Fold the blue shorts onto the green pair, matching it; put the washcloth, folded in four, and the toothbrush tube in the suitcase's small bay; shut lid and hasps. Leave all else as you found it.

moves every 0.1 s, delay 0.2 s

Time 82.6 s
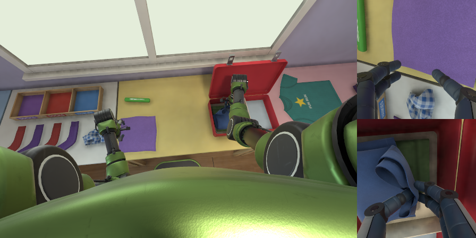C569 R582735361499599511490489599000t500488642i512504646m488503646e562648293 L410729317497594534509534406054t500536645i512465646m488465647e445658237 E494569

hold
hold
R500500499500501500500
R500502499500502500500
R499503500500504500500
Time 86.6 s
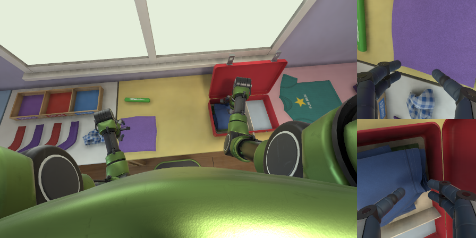C569 R581727359500596529500471596040t500471646i512528647m488528647e559654278 L410729318497594534509534406054t500536645i512465646m488465647e445658237 E494569

R495488489506498500500
R495488489506498500500
R494487488506498500500
R495488489506499500500
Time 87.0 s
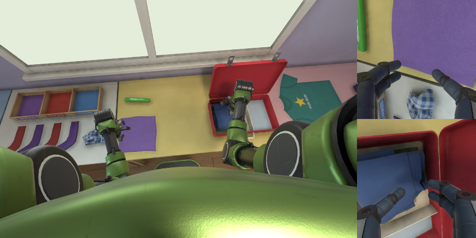C569 R579722356499593536497464593040t500471646i512528647m488528646e557656270 L410729318497594534509534406054t500536645i512465646m488465647e445658237 E494569

R496492492504499500500
hold
hold
hold
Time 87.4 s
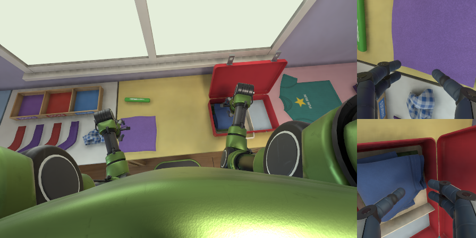C569 R577719353499591542496458591040t500471646i512528647m488528646e555657263 L410729318497594534509534407054t500536645i512465646m488465647e445658237 E494569

R497499497501501500500t500501500 L501500501500501500500t500496500i500504500m500504500
R493499495t500504499i500497500m500497500 L502500502t500495500i500505500m500505500
R490499494t500502500i500498500m500498500 L503500503500502500500m500505500
R488500494500501500500t500503499i500497499m500498499 L503500503500502500500t500495500i500505500m500505500
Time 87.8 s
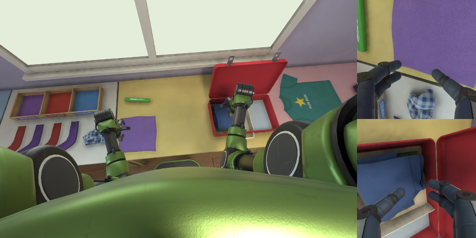C569 R577719353499591542496458591039t500472646i512528647m488528646e555657262 L410729318497594534509534406051t500535645i512466646m488466647e445658237 E494569

R487500494500502500500t500499500i500499500m500499500 L503500504499502500500t500495500i500505500m500505500
R486500493 L503500505499503500500t500498500i500502500m500502500
R484499493501502501500m500500501 L504500505499503500500t500492498i500506499m500507498
R482499492501503501500 L504501505500503500500t500498500i500502500m500503500
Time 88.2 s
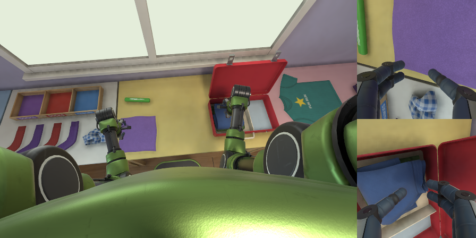C569 R573719351499591542497458591034t500474645i512525646m488526646e554658259 L411729319498594534507534406041t500529645i512471646m488471647e444658238 E494569

R480499491501503500500 L505501506499503500500t500494499i500505499m500506499
R478500490501503500500 L505501507499504500500t500502501i500499501m500498501
R475500489501503500500 L506500508499505500500
R473499489501504500500 L506501508499505500500
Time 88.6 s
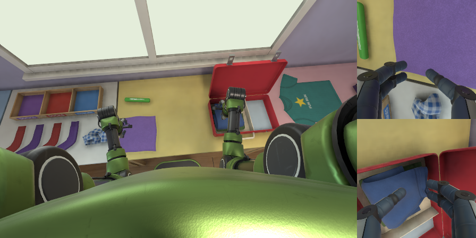C569 R566719348501590543501457590036t500473645i512526646m488526647e553658255 L413730322499595532503532405031t500524645i512476646m488477646e443658240 E494569

R469500488501504500500 L506501509499505500500i500499500
R467499489501504501500 L506501509499505500500
R464500488501504501500 L506501509499506500500
R462500488501505501500 L506501509499506500500
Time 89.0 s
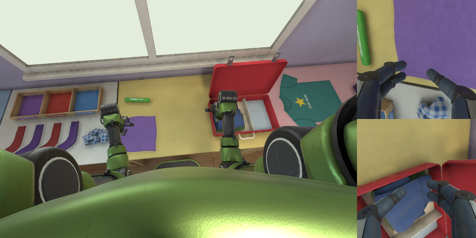C569 R556719345504590544505456589036t500473645i512526646m488526647e552658250 L415730325501595531497531405035t500526645i512474647m488474647e442658243 E494569

R460500488500505501500 L507501509499506500500
R458500488498505501500 L507501509499505500500
R456501489497505501500 L506501509499505500500
R454503490496506502500 L506501509499504500500
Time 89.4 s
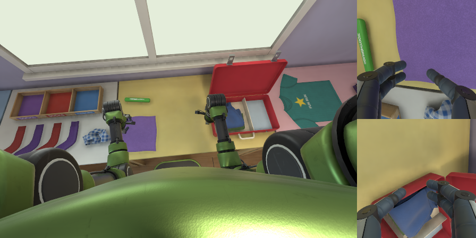C569 R542719341506589544511455589036t500473645i512526646m488526647e553658246 L418731329503596529490530405035t500527645i512474647m488474647e441658247 E494569

R454504490495506502500 L506501508499504500500
R454505490495506502500 L506501508499504500500
R453506490496505502500 L506500508499504501500
R453507490496505502500 L506501507499504501500
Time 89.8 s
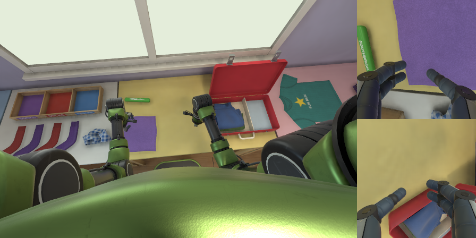C569 R526720337508592539518460590036t500473645i512526646m488526647e554658249 L420732332504596528485528405035t500527645i512474647m488474647e441657250 E494569

R454508491496505502500 L505500507499504500500
R456509492496505502500 L505500506499504500500
R457509493496505502500 L504500506499504500500
R459509493496505502500 L504501505499503500500
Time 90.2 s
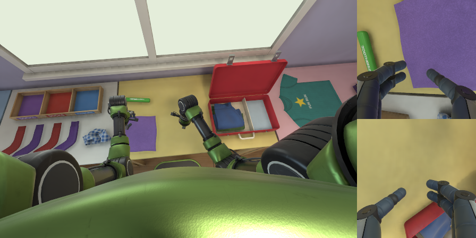C569 R509723334509593534524464590036t500473645i512526646m488526647e551658255 L422732335505596526480527406035t500527645i512474647m488474647e440657253 E494569

R462508494496505502500 L504500505500503500500
R464508495497504502500 L504500504500503500500
R467508495497504502500 L503500503500503500500
R469507496497503502500 L502500502499502500500
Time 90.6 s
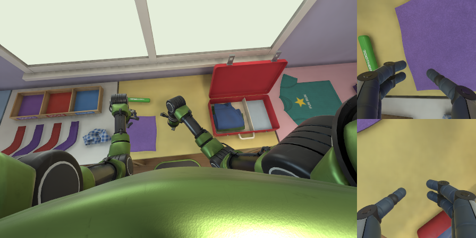C569 R494727331510595529531469590036t500473645i512526646m488526647e546657261 L423732337506597525476526406035t500527645i512474647m488474647e440657256 E494569

R472506496498503501500 L502500502499502500500
R475506497498503501500 L502499501499502500500
R478506497498503501500 L502499501
R480505498 L502499501500502500500
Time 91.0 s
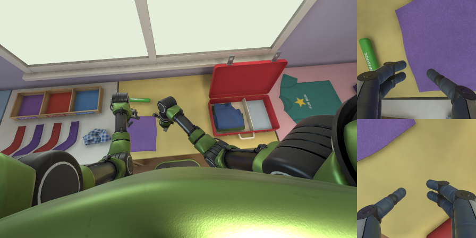C569 R483729330510596526535472589036t500473645i512526646m488526647e540656267 L424733338507597524473525407035t500527645i512474647m488474647e440656258 E494569

R482504498499502501500
R484504498499502501500 L502500501
R486504498 L502499501500501500500
R487503498499501501500
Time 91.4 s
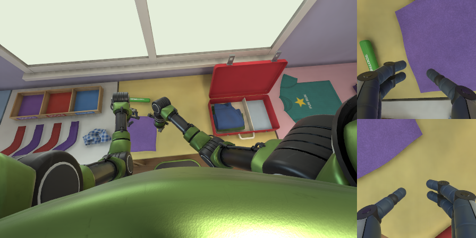C569 R477731330510597524537474589036t500473645i512526646m488526647e536655270 L424733338507597523471525407035t500527645i512474647m488474647e440656258 E494569

R492502498 L501499500
hold
hold
hold
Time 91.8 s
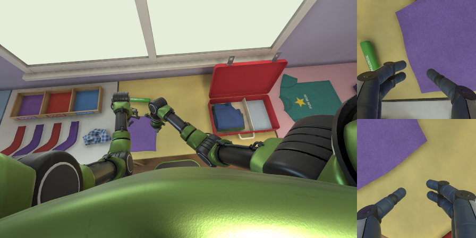C569 R472733329510597522539475589036t500473645i512526646m488526647e533653273 L425733339508597523471525408035t500527645i512474647m488474647e440656259 E494569

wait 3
R501499500
hold
hold
B502499504
B509494517
B520489534
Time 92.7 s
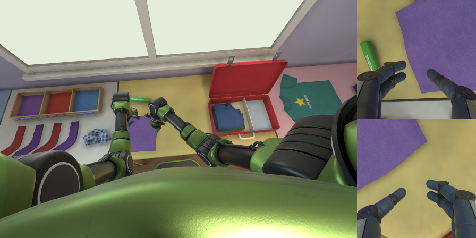C569 R472733329510597522539476589036t500473645i512526646m488526647e532653273 L425733339508597523471525408035t500527645i512474647m488474647e440656259 E494569

B529484550
B534482559
B536481563
B535481561
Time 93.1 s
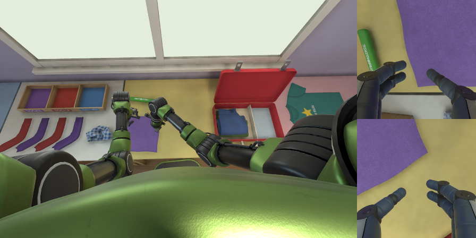C568 R477726338509597523537475590036t500473645i512526646m488526647e540647285 L430726347507597524473525407035t500527645i512474647m488474647e448650268 E494569

B530484553
R500499496500500500500 B522488539
B512494522
hold
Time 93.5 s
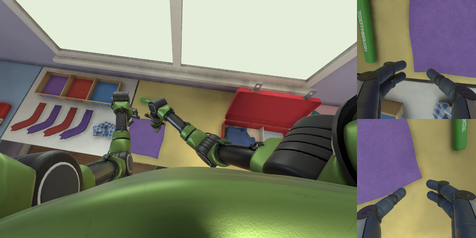C569 R471731329509597522537476590036t500473645i512526646m488526647e533651274 L424731338507597523472524407035t500527645i512474647m488474647e441654258 E494569

hold
hold
hold
hold
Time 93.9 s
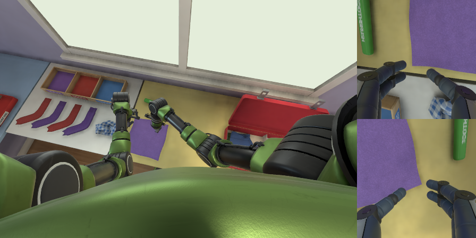C569 R470729326510597522539476589036t500473645i512526646m488526647e531650269 L423729336508597523470525408035t500527645i512474647m488474647e438653255 E494569

hold
hold
hold
hold
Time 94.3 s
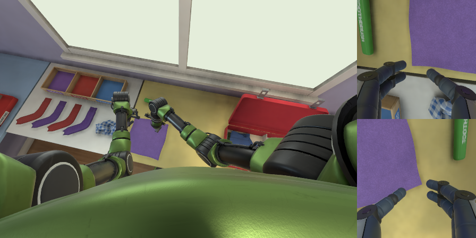C569 R470730327510597522539476589036t500473645i512526646m488526647e531650271 L423729337508597523470524408035t500527645i512474647m488474647e438653257 E494569

R501501499 L501501500
R501503501499499501500 L501503501499500501500
R501505502498499501500 L502505502498499501500
R502506501497499501500 L502506502497499501500
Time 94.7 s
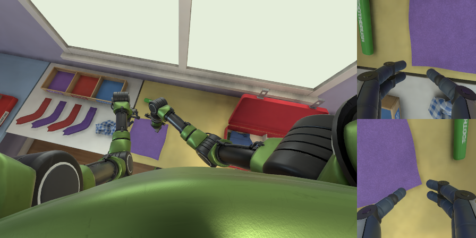C569 R470729327510597522539476589036t500473645i512526646m488526647e531650271 L423729337508597523470525408035t500527645i512474647m488474647e439653257 E494569

R502508500497499501500 L502507502497499501500
R502509500496498502500 L502508502496499501500
R502510501496498502500 L503510502496498501500
R502511502495498502500 L503511503495498501500
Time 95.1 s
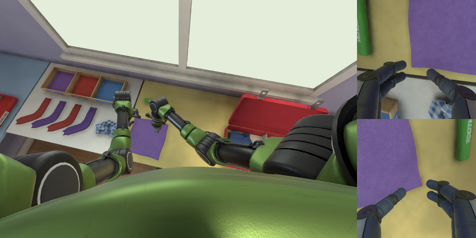C569 R471732327509598519538479590036t500473645i512526646m488526647e530649272 L424732338506598520471521407035t500527645i512474647m488474647e438652260 E494569

R502512502495498502500 L503512504494498502500
R502513502494497503500 L503513503493498502500
R502513502494497503500 L503513503493498502500
R502512501493497503500 L503512503493498502500
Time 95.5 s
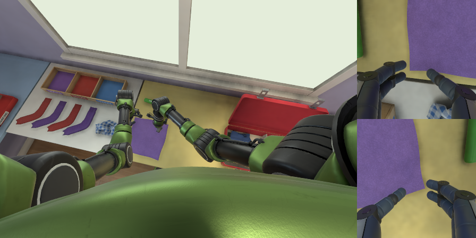C569 R471736328506599514537485592036t500473645i512526646m488526647e528648276 L424736339504599514473515405035t500527645i512474647m488474647e438650267 E494569

R502511501494497502500 L502511502494498502500
R502510501495498502500 L502510501495498502500
R501509501496498502500 L501509500496498501500
R501508501497499501500 L501508500497498501500
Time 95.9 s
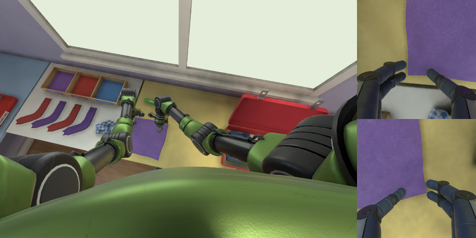C569 R471741329502600506533494594036t500473645i512526646m488526647e525645282 L425741340502600506475506403035t500527645i512474647m488474647e437647276 E494569

R501507500497498501500 L501506500497499501500
R502506500497499501500 L501505500497499501500
R501504500498499501500 L501504500
R501503499498499501500 L501503500498499500500
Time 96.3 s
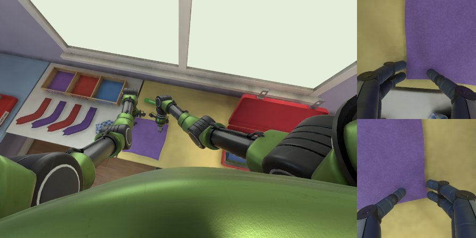C569 R472745329500600501531499595036t500473645i512526646m488526647e522641288 L425744340500600501477501403035t500527645i512474647m488474647e437644283 E494569

L501502499498499500500
R501501499498499501500 L500501499
R501501499 L500501499499499501500
hold
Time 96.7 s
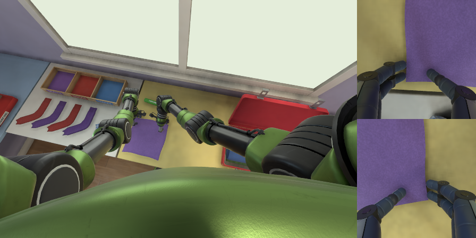C569 R472746329499600498530502595036t500473645i512526646m488526647e520639291 L425746340500600498478498402035t500527645i512474647m488474647e437641288 E494569

R501500499 L501499499499500500500t500501500
hold
hold
hold
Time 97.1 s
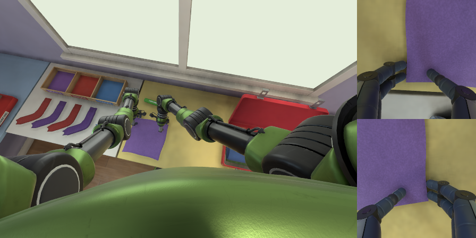C569 R472747329499600497530503595036t500473645i512526646m488526647e518637294 L425747340499600497479497402036t500527645i512474647m488474647e436639290 E494569

hold
R501499497t500504500i500495500m500494499 L500500498t500496500i500505500m500506500
R500500496 L500500496
R500500495t500504500i500495500m500495500 L500500495t500495500i500505500m500506500
R500499495500500500500t500504500i500495500m500496500 L500500494t500495500i500505500m500506500
R500500495t500504500i500495500m500496500 L500500495t500496500i500505500m500506500
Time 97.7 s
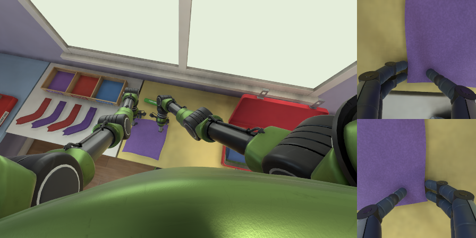C569 R472747329499600497530503595032t500474645i512524647m488523647e518637294 L425747340500600496479496402032t500526645i512476647m488476647e436639290 E494569

R499500494t500504500i500495500m500495500 L500500495t500496501i500505500m500506500
R499500494t500504500i500495500m500495500 L500500495t500496501i500505500m500506500
R500500495t500504501i500495500m500496500 L500500494t500496501i500505500m500506500
R500500495t500503501i500495500m500495500 L500501494t500495500i500505500m500506500
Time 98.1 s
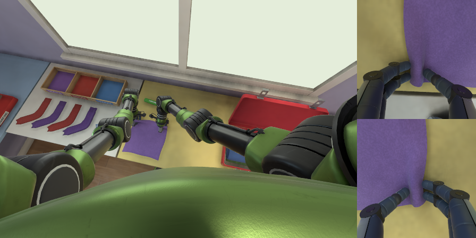C569 R471747328499600497530503595020t500480645i512517647m488517646e518638293 L425747339500600497479496402019t500519645i512482647m488484647e436641288 E494569

R500501495t500503501i500495500m500495500 L500501495t500495500i500505500m500506500
Rt500504500i500495500m500495500 Lt500495500i500506500m500507499
Rt500504501i500494500m500495500 L500501497t500495500i500506500m500508499
R501501498t500504500i500493499m500495500 Lt500500499i500507499m500508499
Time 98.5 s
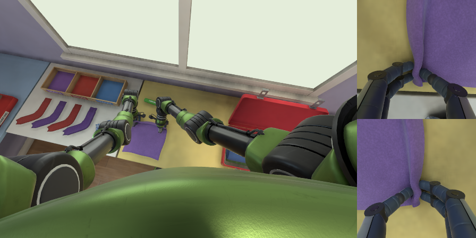C569 R470747326499600497530503595010t500486645i512513647m488512647e519639291 L425747337499600497479497402009t500514645i512487647m488489648e436642286 E494569

Rt500499500i500492499m500494500 Lt500501500i500508499m500508499
Ri500491498m500493499 Li500509498
Ri500496499m500493499 Li500509499
Rt500501500m500492499 Li500509498
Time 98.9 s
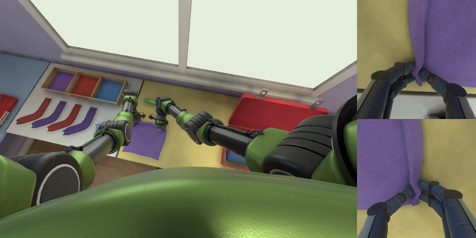C569 R470747326499600497530503595006t500487646i512511648m488509648e519639291 L424747337500600497479497402005t500514646i512490648m488494648e436642286 E494569

Rt500510496i500490496m500492496 Lt500490496i500510495m500510495
Rt500518492i500484492m500486492 Lt500481491i500517491m500517491
Rt500524488i500478489m500482489 Lt500474487i500521488m500522488
Lt500476488
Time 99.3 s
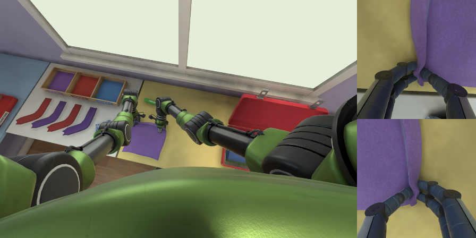C569 R470747326499600497530503595005t500485646i512510648m488505648e519639291 L424747337500600497479497402003t500515646i512493648m488496648e436642285 E494569

Lm500520489
Ri500484492
R501498499501500499500 L501499499502500500500
R501496499503500499500 L500497499503500500500
R501495499504500499500 L500495498504500500500
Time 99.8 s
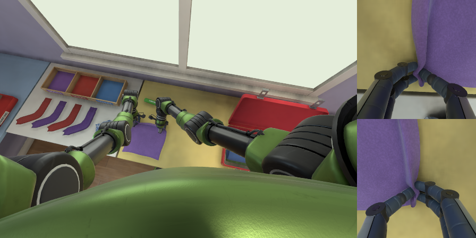C569 R470747326499600497530503595000t500488644i512505646m488505647e519639291 L424747337500600496479496402000t500512645i512494647m488497647e436642285 E494569

R501494498504500499500 L500494499504500499500
R501493498504499499500 L500493498504500499500i500518490
R501492497504499499500 L500492498504500499500
R501492497505500499500 L499492498505500499500
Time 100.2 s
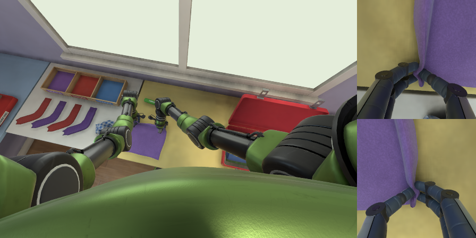C569 R470746326500600500530500596000t500488644i512505646m488505647e522642286 L425746336500600500479500402000t500512644i512496647m488497647e437645280 E494569

R500492498505500499500 L499492498505500499500
R500492497505500498500 L499492497506500499500
R500492497505499498500 L500491497506500499500
R500491496506499498500 L500491496507500499500
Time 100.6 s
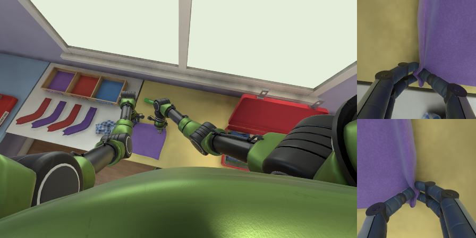C569 R470743325501600506529494596000t500489644i512505646m488505647e525645281 L424743336502600506479506402000t500512644i512496647m488497647e437648273 E494569

R500490496507500498500 L500490496507500499500
R500490495508500498500 L499490494507500499500
R500490494508499498500 L499490494508500499500
R500490493508499498500 L499489493508500498500
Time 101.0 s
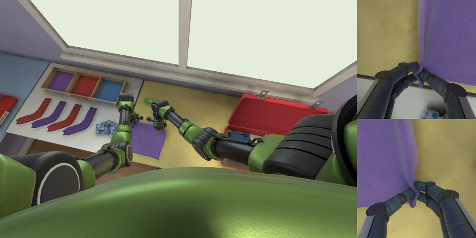C569 R470740324504599513528486595000t500489644i512505646m488505647e527648276 L424740335503599514479514403000t500512644i512496647m488497647e438651265 E494569

R499489492508499498500 L499489492508500498500
R499489491507499498500 L498488491507500499500
R499489490506499498500 L498488490506500499500
R498488489506499498500 L498488489506500499500
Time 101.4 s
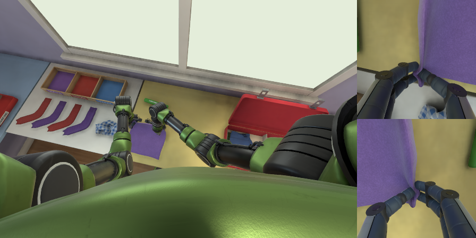C569 R470736323506597523527476593000t500489644i512505646m488505647e530650270 L423736334505597523479524405000t500512644i512495647m488497647e439653256 E494569

R498488487506499498500 L498489487506500499500
R498488486506499499500 L497489486505500499500
R498489484506499499500 L497489485504500499500
R498490484506499499500 L497489484504500500500
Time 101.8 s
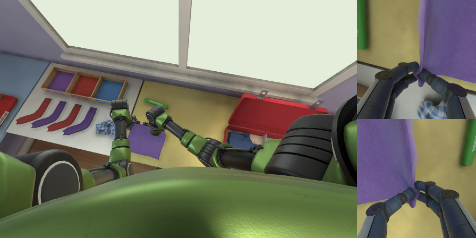C569 R469732319508595530525468592000t500489644i512505646m488506647e533651265 L423732330506595530480531407000t500512644i512495647m488497647e440654247 E494569

R497491482505499498500 L497490482504499500500
R497492482505499498500 L497492481
R497493480505499499500 L496493480502500501500
R497495480504499499500 L496494480
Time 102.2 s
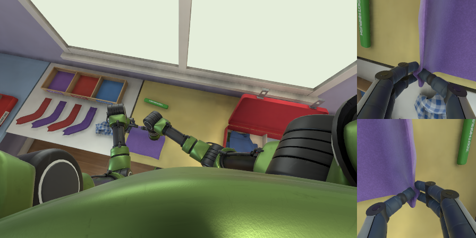C569 R468729314509592537523462589000t500489643i512505646m488506647e536653261 L421729325507593535480536409000t500511644i512495647m488497647e442655239 E494569

R496495479504499499500 L496495479501500502500
R496497479503499499500 L496497479501499502500
R496499479503499500500 L496498479
R496500479502499500500 L496500479
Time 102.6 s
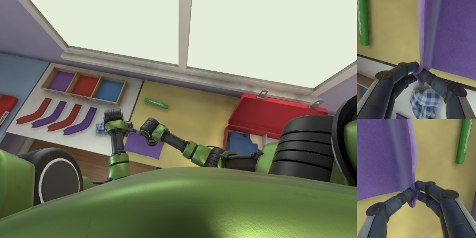C569 R466726307511590542521456587000t500489643i512505646m488506647e538653258 L420726318506593537480537409000t500511644i512495647m488497647e444654232 E494569

R497501479 L496501479500499501500
R497502480501499500500 L496503479500499502500
R497504481 L496503480
R497505481501499500500 L497505481
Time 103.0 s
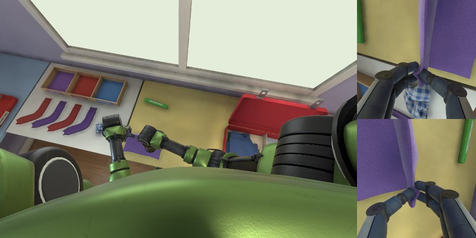C569 R464726301511589545520454586000t500489643i512505646m488506647e540654256 L418726312505593537480538409000t500511644i512495647m488497647e446653225 E494569

R497506482 L497505482501499502500
R498507483 L497507484
R498508485500499500500 L497507485
R498508486 L497508486500500501500
